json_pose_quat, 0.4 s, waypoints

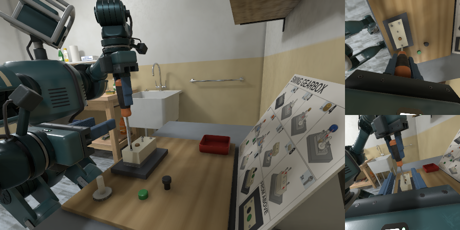R 410 -261 1050, 17 98 0, 98 -17 -1, 46. L 419 -146 1079, 2 2 -100, 77 -64 0, 29. Base. Camera 641 -580 1159, -20 94 -26, 98 20 -6
{"right": {"position": [0.410, -0.261, 1.050], "rotation": [0.457, -0.544, -0.451, -0.540], "gripper": 0.046}, "left": {"position": [0.419, -0.146, 1.079], "rotation": [0.005, -0.906, -0.423, -0.013], "gripper": 0.029}, "base": [0.000, 0.000, 0.000]}

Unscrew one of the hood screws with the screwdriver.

{"right": {"position": [0.411, -0.261, 1.050]}, "left": {"position": [0.418, -0.147, 1.075], "rotation": [0.009, -0.633, -0.774, -0.011], "gripper": 0.001}}
